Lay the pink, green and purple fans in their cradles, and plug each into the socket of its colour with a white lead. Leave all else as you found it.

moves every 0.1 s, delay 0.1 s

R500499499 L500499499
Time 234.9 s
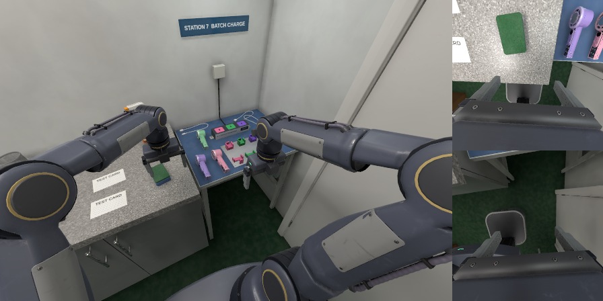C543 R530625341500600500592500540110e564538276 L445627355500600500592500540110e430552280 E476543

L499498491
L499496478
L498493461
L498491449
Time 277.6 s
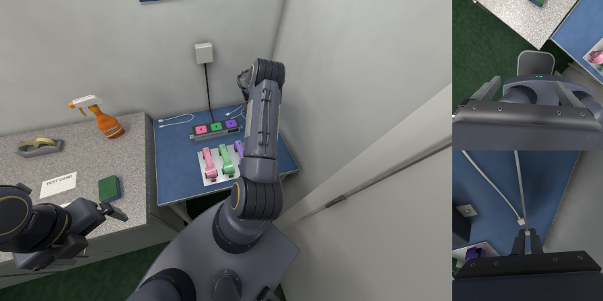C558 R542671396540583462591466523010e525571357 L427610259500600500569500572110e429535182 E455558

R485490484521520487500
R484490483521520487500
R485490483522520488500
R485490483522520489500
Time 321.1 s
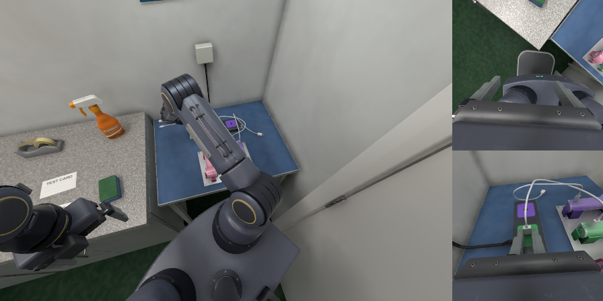C558 R485670395583553519523500403015e469580343 L428610259500600500569500572110e430535182 E455558

hold
hold
hold
R501502500
R501503500
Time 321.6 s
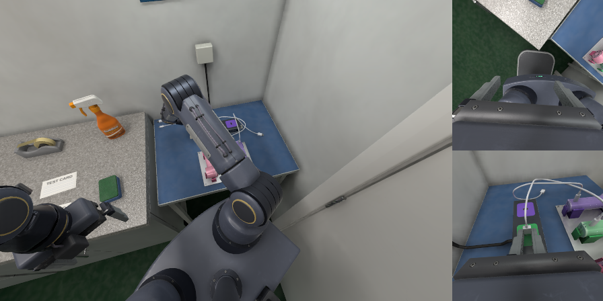C558 R485670395583553519523500403015e469580343 L428610259500600500569500572110e430535183 E455558

R501504499
R501504499
hold
hold
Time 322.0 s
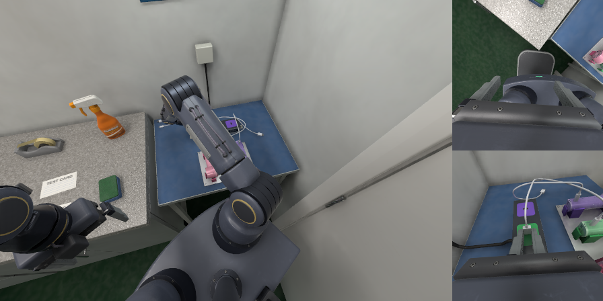C558 R485671395583552519523500403015e469581344 L428610259500600500569500572110e430535183 E455558

R501501499
R501500499500500501510
R501499499500500501506
hold
hold
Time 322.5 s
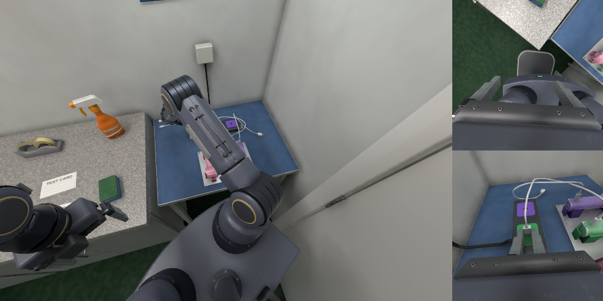C558 R485671395583553519523500403015e469580343 L428610259500600500569500572110e430535182 E455558

hold
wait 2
R501497500
R501495500
R501495499
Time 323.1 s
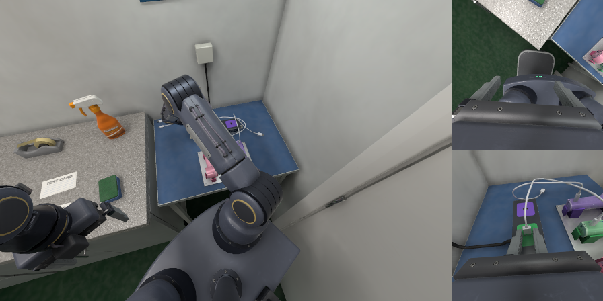C558 R486670395583553519523500403021e469580343 L428610259500600500569500572110e430535182 E455558

R500495499
hold
hold
hold
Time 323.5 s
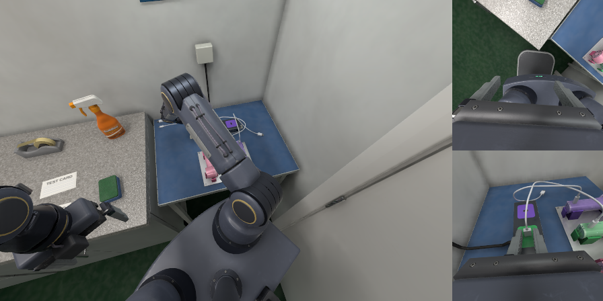C558 R486669395583553519523500403021e470579343 L428610259500600500569500572110e430535182 E455558

R501499499500500500479
hold
hold
hold
hold
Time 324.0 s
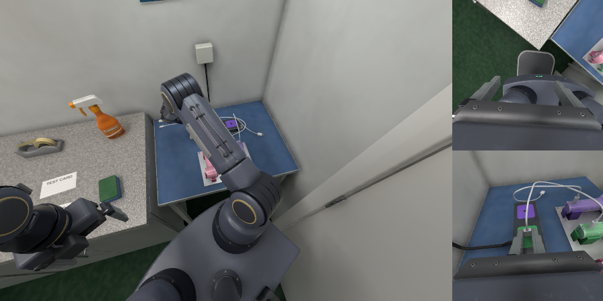C558 R486669395583553519523500403015e470579343 L428610259500600500569500572110e430535182 E455558

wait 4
R500500500
R501500500
hold
hold
R501502500
R501503500
R501505500
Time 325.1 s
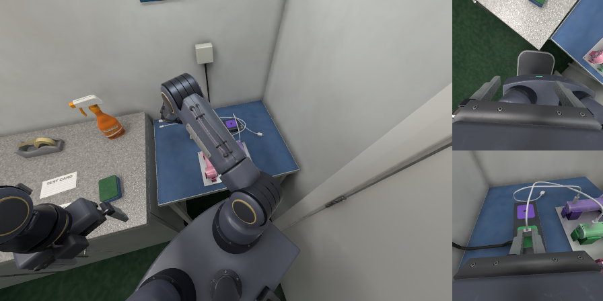C558 R486669395583553519523500403015e469579343 L428610259500600500569500572110e430535183 E455558

R501507500
R501508500
R501509500
R501509500
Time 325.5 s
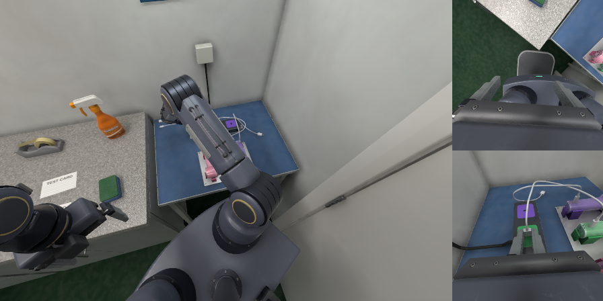C558 R486670395583552519523500403015e469581343 L428610259500600500569500572110e430535183 E455558

R501508500
hold
hold
R501505499
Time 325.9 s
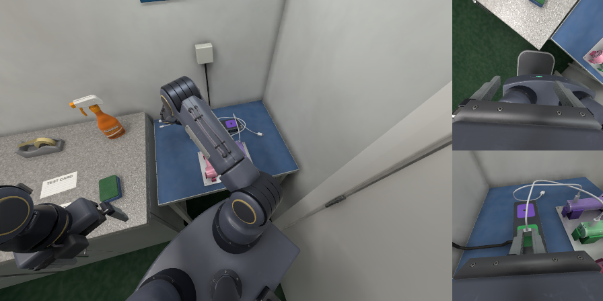C558 R486670395584551519523500403015e468581344 L427610259500600500569500572110e430535183 E455558

R501502499499500503511
R501501499
hold
hold
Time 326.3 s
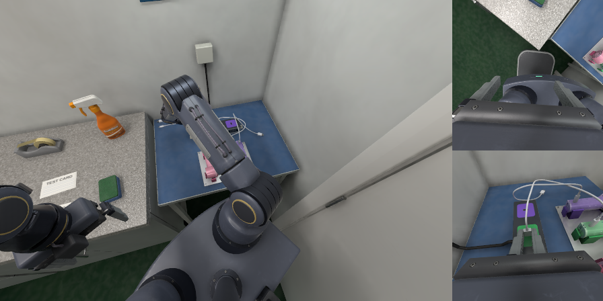C558 R486670395583552519522500403015e469580343 L428610259500600500569500572110e430535183 E455558

hold
hold
hold
hold
R493490497
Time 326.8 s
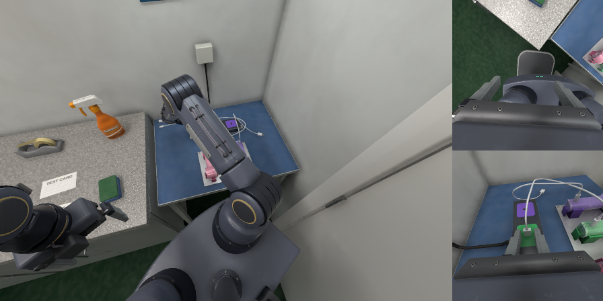C558 R486670395582553519523500403026e469580343 L428610259500600500569500572110e430535182 E455558

R485478495500500500510
R485462494498499500500
R493452495495497499500e512471491
R502446497485493498500
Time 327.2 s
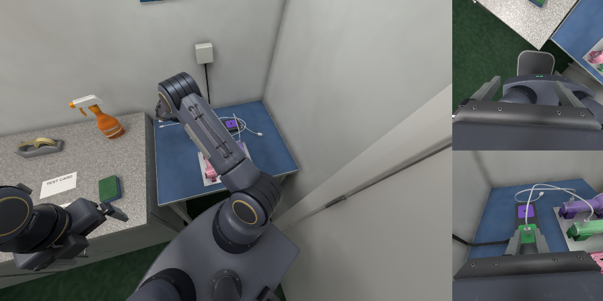C558 R481660393582554519524498403026e471572339 L428610259500600500569500572110e430535182 E455558

R511449498475488497500
R519458499470486498500
R524464499469485498500
R529474499469484498500
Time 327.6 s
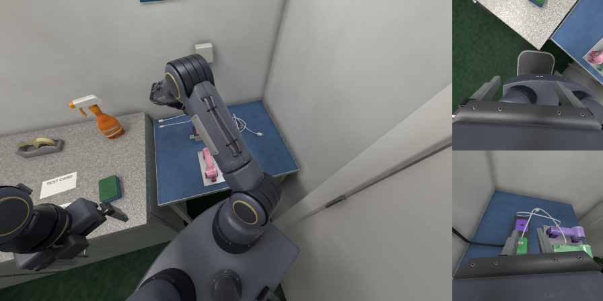C558 R486640393581557514539465415036e483559338 L428610259500600500569500572110e430535183 E455558

R532485499470484499500
R534492499469484499500
R534496499470484500500
R534499499470483500500
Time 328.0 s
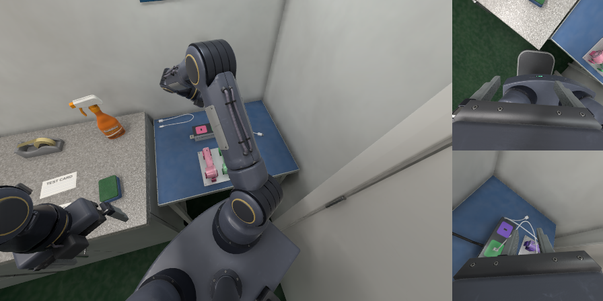C558 R499634392580560506554433449036e495554339 L428610259500600500569500572110e430535183 E455558

R533499499470483501500
R532500499470483502500
R532502498470483503500
R532506498470482503500
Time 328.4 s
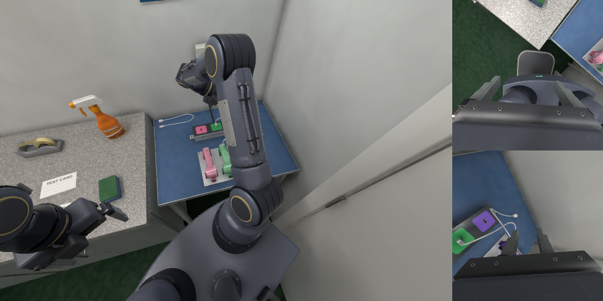C558 R510634392578563500562422489036e502552340 L428610259500600500569500572110e430535182 E455558

R530509499471482503500
R527515499471482504500
R523521499472482505500
R521527498471482505500e513514515
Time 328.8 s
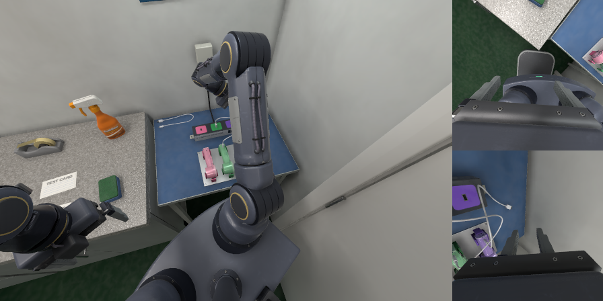C558 R524640392575565492562434543036e511554344 L428610259500600500569500572110e429535183 E455558

R519529499471482506500
R519532499471481507500
R518534499472481507500
R519538498473482507500
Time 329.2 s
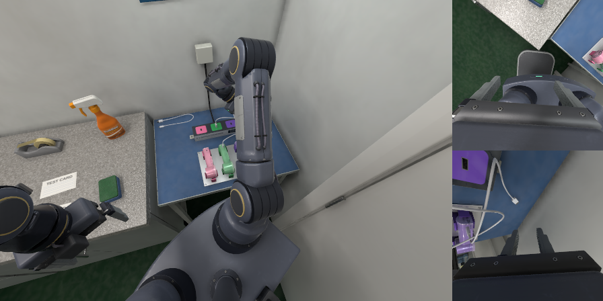C558 R532653392573566484550465579036e515562351 L427610259500600500569500572110e429535182 E455558

R518537499476484507500
R516532499482487506500
R513524499487490505500
R507512499
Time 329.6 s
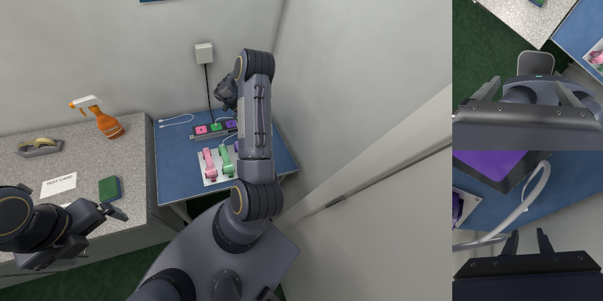C558 R539667392571567478533496594036e518571357 L427610259500600500569500572110e429535182 E455558

hold
R500499499
R500499498500500500500
R501500498500500500493
R503508498
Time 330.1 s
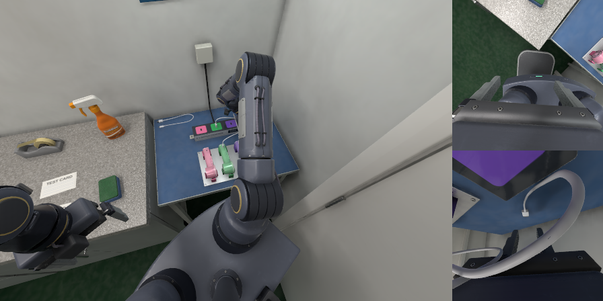C558 R540669392571567478530500595036e519571357 L427610259500600500569500572110e429535182 E455558

R505517497
R506522495
R507524495
R507521495
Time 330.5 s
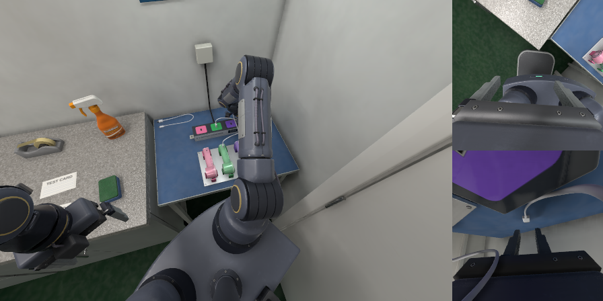C558 R542675391571567477530500595029e518575359 L427610259500600500569500572110e429535182 E455558

R506515497500499500500
R504507498
R501504498
hold
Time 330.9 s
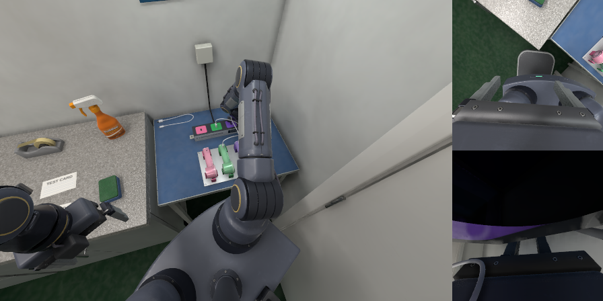C558 R544682390570568478530500596029e519578361 L427610259500600500569500572110e429535183 E455558

hold
R500500498500502499500
R501500498500504500500
R502500499
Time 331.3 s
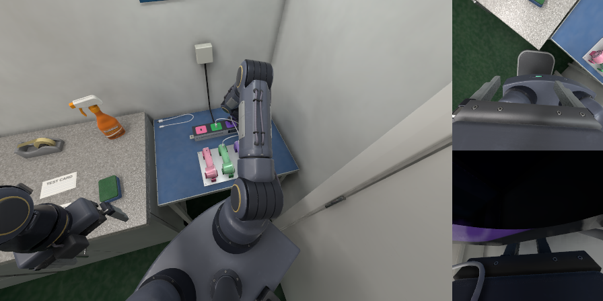C558 R544682390569568477531500595029e519578361 L427610259500600500569500572110e429535183 E455558

R502500499
hold
hold
R501499499500500500471
hold
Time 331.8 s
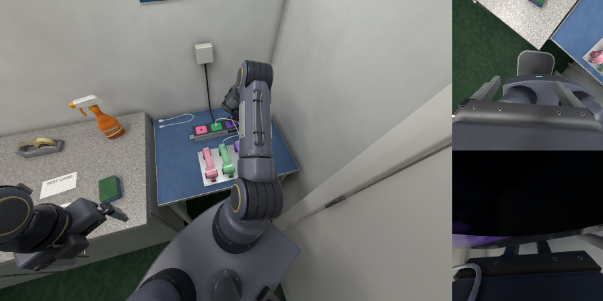C558 R544682390569568476533500594029e520579361 L428610259500600500569500572110e429535182 E455558

R501499499
hold
hold
hold
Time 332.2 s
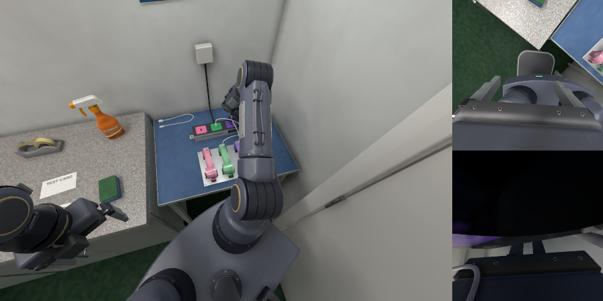C558 R545682390569568476533500594015e520579361 L427610259500600500569500572110e429535182 E455558

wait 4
R500499498
hold
hold
hold
R498487500500500503500e509490495
R497474500499499507500
